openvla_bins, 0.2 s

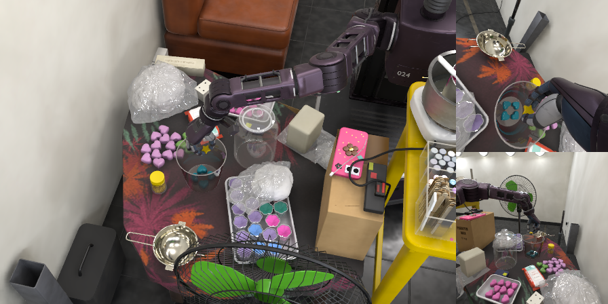R -60 -10 1431, 22 46 86, -92 38 3, 17, tips 12 25 105, 20 52 106, 5 56 105, -8 34 53, -18 33 48. Camera 1719, 0 -57 -82

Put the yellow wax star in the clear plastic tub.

128 128 128 128 128 128 8 128 128 128 128 128 128 128 128 128 128 128 128 128 128 127
